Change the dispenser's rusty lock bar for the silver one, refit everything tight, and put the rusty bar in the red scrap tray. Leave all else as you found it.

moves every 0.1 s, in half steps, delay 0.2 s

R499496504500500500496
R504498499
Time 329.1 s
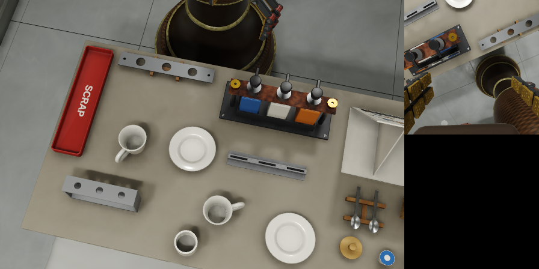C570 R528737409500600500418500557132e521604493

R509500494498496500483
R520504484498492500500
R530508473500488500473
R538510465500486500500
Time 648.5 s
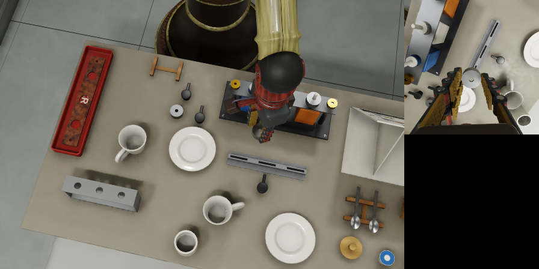C570 R542760353500600499536499407034e529639443

R548478583502392500500
R544480576502402500500
R536482564502416500500
R527488550502438498500
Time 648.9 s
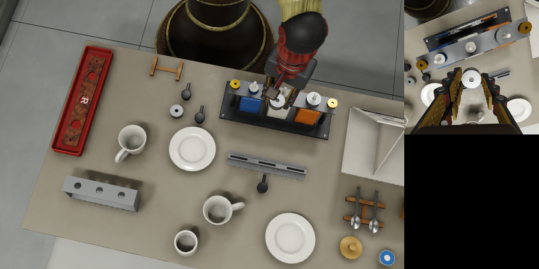C570 R553756370500600499591500459034e534629455

R518496534502456498500
R508504520502476500500
R502510509500490500500
R501508504
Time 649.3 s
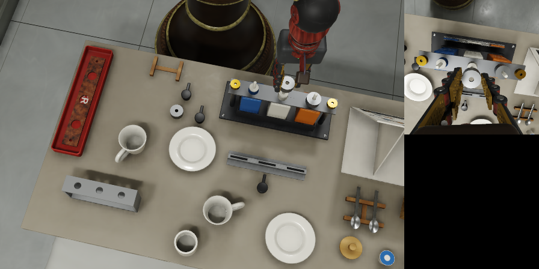C570 R558755379500600500600500500034e536624462

hold
hold
hold
hold
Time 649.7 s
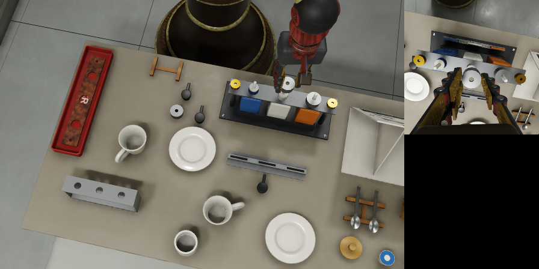C570 R558757380500600500600500502034e536625462

R500500502
R498504502
R498508502
R500508502
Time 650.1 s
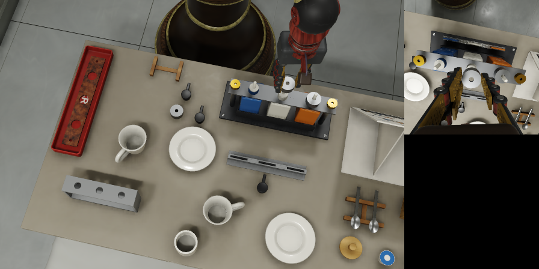C570 R558758380500600500600500502034e536625462

R499508504
R499506504
R499508504
R499508504
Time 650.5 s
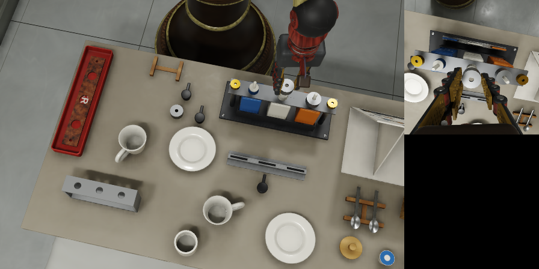C570 R558760379500600500600500502034e536626461

R499508504
R500506502
R500508502
R499508504
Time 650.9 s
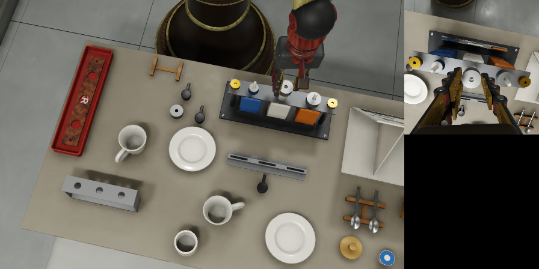C570 R558762380500600500600500501034e536627460

R499508504
R499506504
R500506502
R500506502
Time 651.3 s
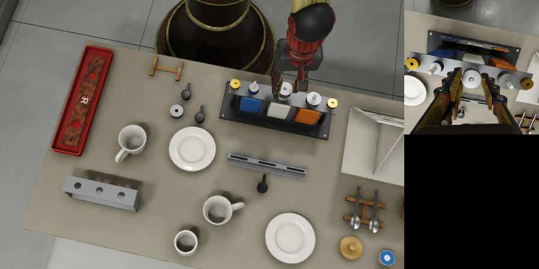C570 R558765380500600500600500501034e537628459

R500508502
R499508504
R499508504
R499506504
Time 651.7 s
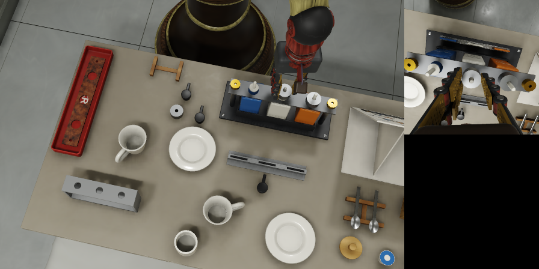C570 R558767379500600500600500501034e537629458

R500504502
hold
hold
R499500504500532500500
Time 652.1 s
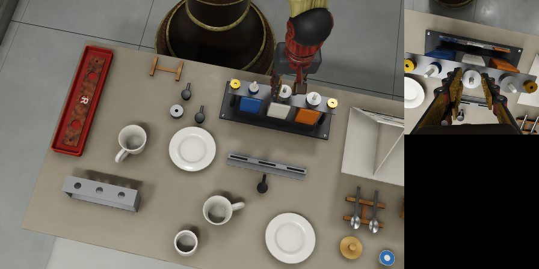C570 R558768379500600500600500501034e537630457

R499498504500568500500
R499498504500598500500
R499498504500614500500
R499498504500622500500
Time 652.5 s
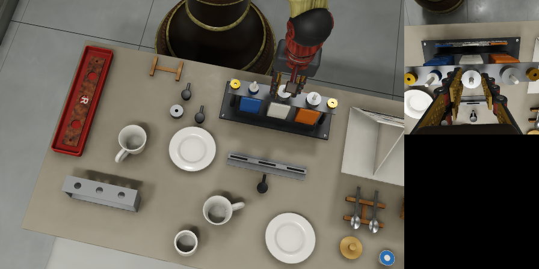C570 R558768379500600500596500471034e537630457

R499498504500622500500
R499498504500622498500
R499498504500622498500
R499498504500624500500
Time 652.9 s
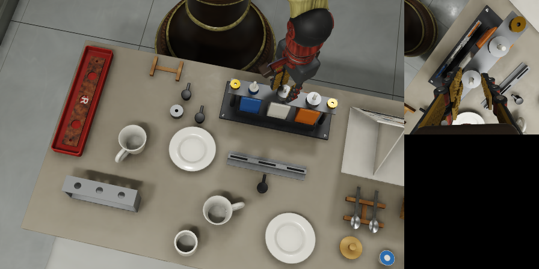C570 R558768379500600500540500408034e537630457

R499498504500624500500
R499498504500624500500
R499498504500624500500
R499498504500622500500
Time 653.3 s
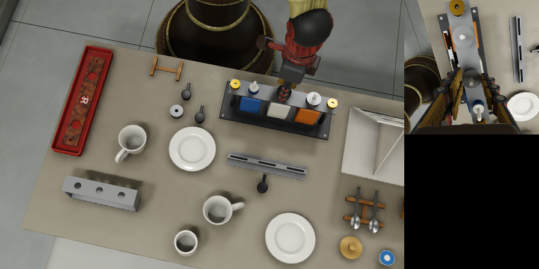C570 R558768379500600500445500417034e537630457

R499498504498622500500
R499498504498624500500
R499498504500624500500
R499498504500624500500
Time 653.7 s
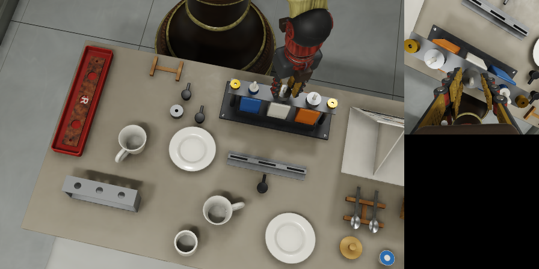C570 R558768380500600499401500490034e537630457

R501498504500622500500
R501498504500622498500
R499498504500624498500
R499498504500624500500
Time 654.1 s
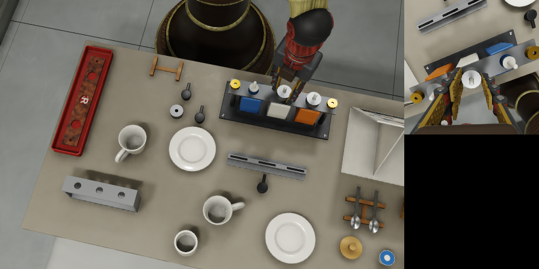C570 R558768380500600500422500562034e537630457

R502498502500624500500
R500498502500624500500
R500498502498624500500
R500498502498622500500
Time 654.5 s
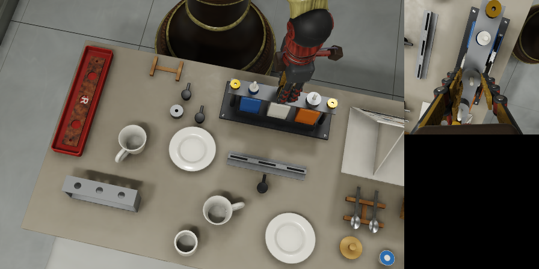C570 R558768380500600500510500599034e537630457

R500498502500618500500
R500498502500596500500
R500498502498568500510
R499498504498536500509
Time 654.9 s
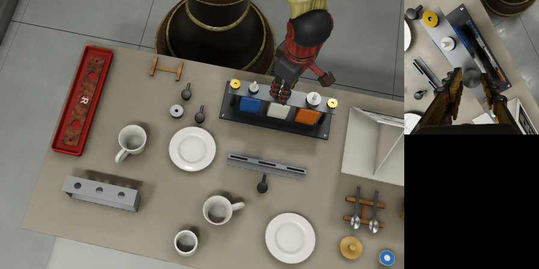C570 R558769380500600500575500567034e537630457

hold
R500496502500502500500
hold
hold
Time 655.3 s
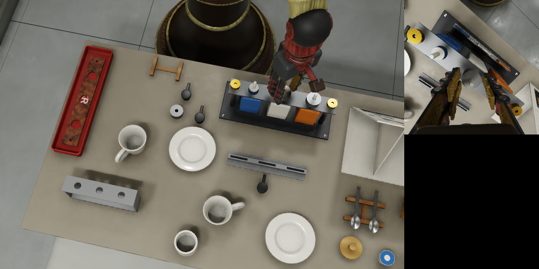C570 R558769380500600500588500548043e537630457

R499496504500494500500
R499496504500468500500
R499496504500436500500
R499496504500406500500
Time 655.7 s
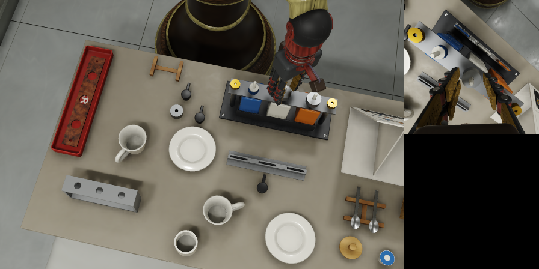C570 R558769380500600500586500551043e537630457

R499496504500386500500
R499496504500378500500
R499496504500378500500
R499496504500378500500
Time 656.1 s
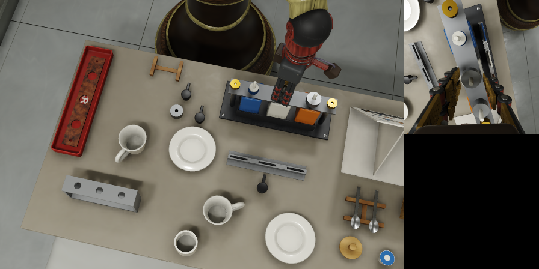C570 R558769380500600500533500594043e537630457

R500496502500376500500
R498496502500376500500
R498498502500378500500
R498498502500378500500
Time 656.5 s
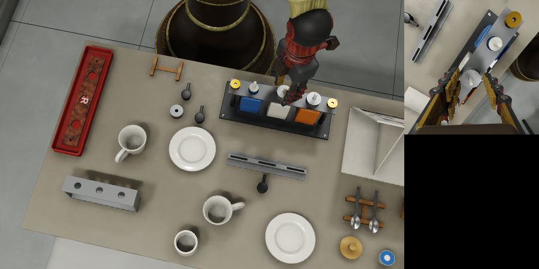C570 R558769380500600500448500585043e537630457

R500496502500376500500
R500494502500376500500
R500496502498378500500
R500496502498378500500
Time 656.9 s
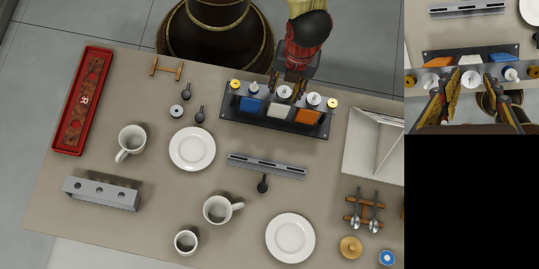C570 R558769380500600500401500514043e537630457

R499496504500376500500
R500496502500376502500
R500498502500378502500
R502496502500378500500
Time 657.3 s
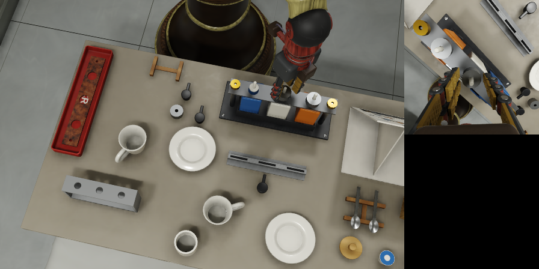C570 R558769380500600500427500432043e537630457

R502496502500376500500
R500496502500376500500
R499496504500378500500
R499496504500378500500
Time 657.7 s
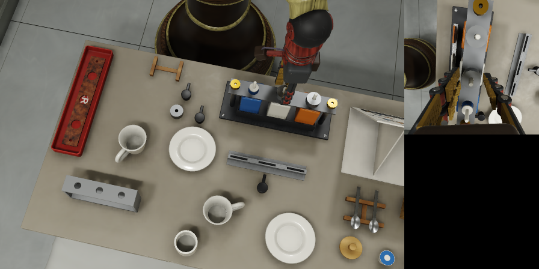C570 R558769379500600500506500400043e537630457

R501496504498376500500
R501496504498376500500
R499496504500382500500
R499496504500404500500
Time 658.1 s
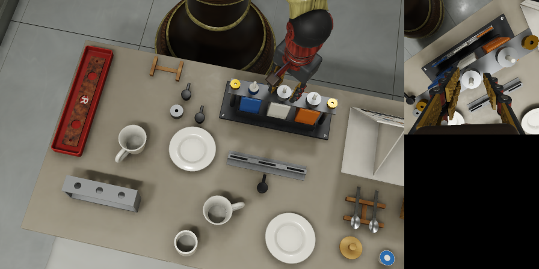C570 R558769380500600500581500442043e537630457

R500496502500432500485
R500496502500464500500
hold
hold
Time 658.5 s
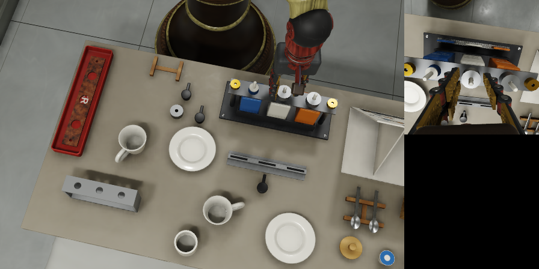C570 R558769380500600500600500499043e537630457

hold
hold
hold
hold
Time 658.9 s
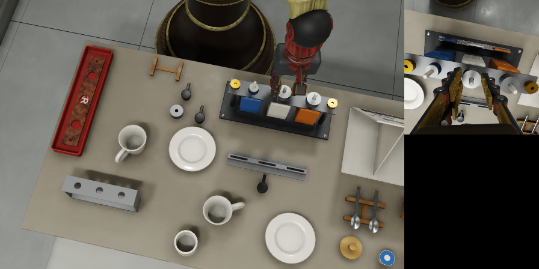C570 R558769380500600500600500501034e537630457

hold
Re504498489
hold
hold
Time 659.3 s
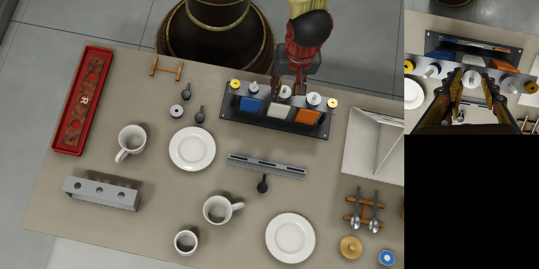C570 R558769380500600500600500501033e537630457

hold
R499496504498532500500
R499496504500566500500
R500496502500596500500
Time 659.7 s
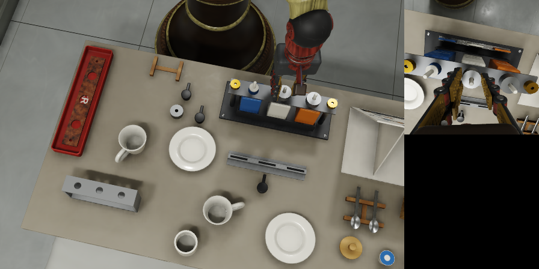C570 R558769380500600500600500494033e537630457

R500496502500612500500
R499496504500622500500
R500496502500624500500
R500496502500624500500
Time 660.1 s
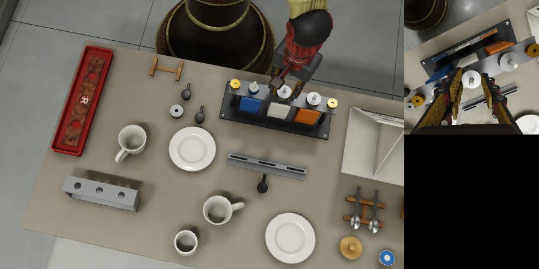C570 R558769380500600500575500434033e537630457

R499496504500622500500
R499496504500622500500
R499496504500624500500
R499496504500624500500
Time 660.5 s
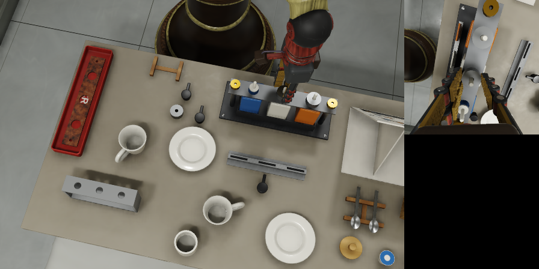C570 R558769379500600500497500400033e537630457

R499496504500624498500
R499496504500622498500
R499496504500622500500
R499496504500624500500
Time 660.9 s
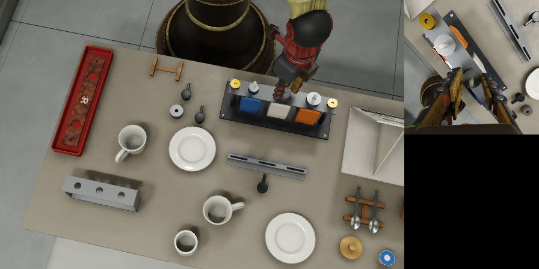C570 R558769379500600500421500439033e537630457

R499496504500624500500
R499496504500624500500
R499496504500624500500
R499496504498624500500
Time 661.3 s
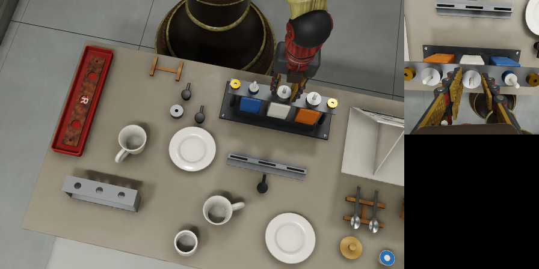C570 R558769380500600500406500533033e537630457

R499496504498622500500
R499496504500622500500
R499496504500624498500
R501496504498624498500
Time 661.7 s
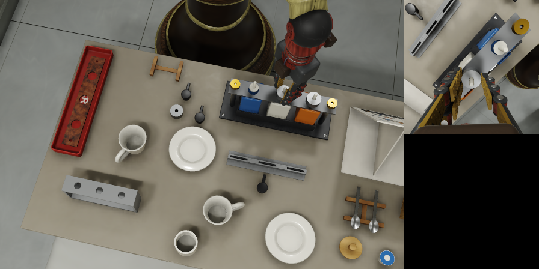C570 R558769380500600500456500590033e537630457

R501496504500624500500
R502496502500622500500
R500496502500618500500
R499496504500596500500
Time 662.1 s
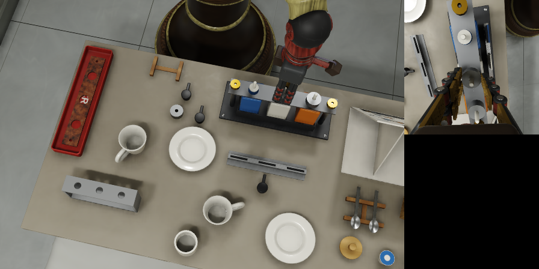C570 R558769380500600500551500586033e537630457

R499496504500568500510
R499496504500536500509
hold
R499496504500502500500
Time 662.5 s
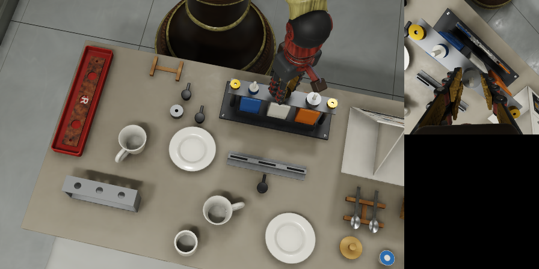C570 R558769380500600500587500549033e537630457

hold
hold
R500496502500494500500
R500496502500468500500
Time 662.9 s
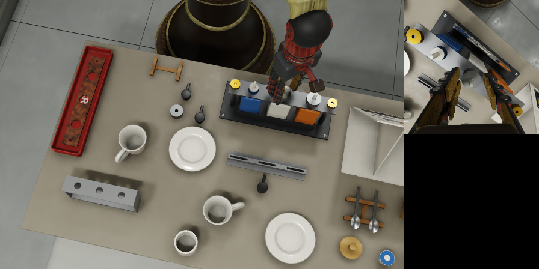C570 R558769380500600500588500548043e537630457

R502496502498436500500
R499496504498406500500
R499496504500386500500
R497496504500378500500
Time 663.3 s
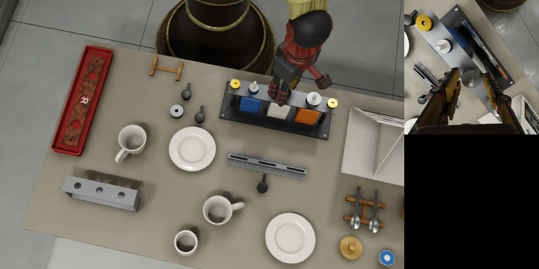C570 R558769380500600500569500572043e537630457

R500498502500376500500
R499496504500376500500
R500496502500376502500
R498496502500376500500
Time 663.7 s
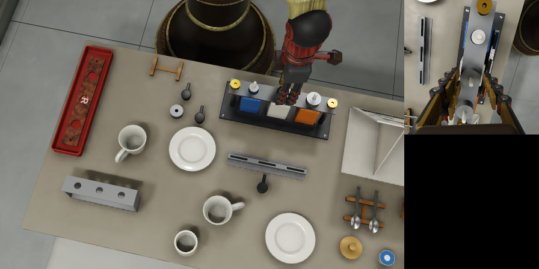C570 R558769380500600500478500598043e537630457

R498496502500376500500
R498496502500376500500
R499496504500376500500
R499496504500376500500
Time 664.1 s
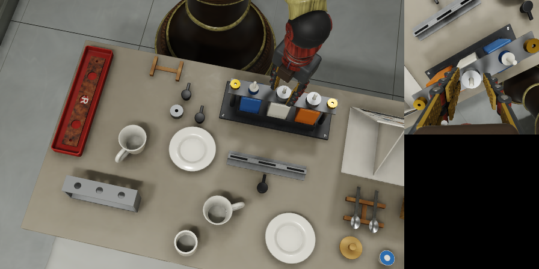C570 R558769379500600500416500554043e537630456

R500496502500376500500
R500496502498376500500
R500496502498376500500
R500496502500376500500
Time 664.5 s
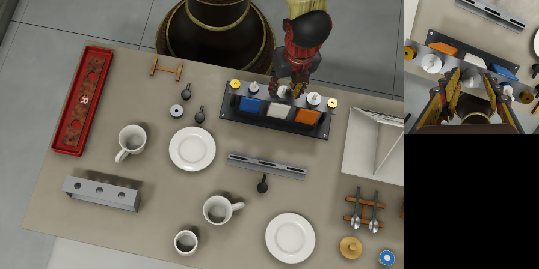C570 R558769379500600500405500468043e537630457

R500496502500376502500
R502498502500376502500
R501496504500376500500
R501496504500376500500
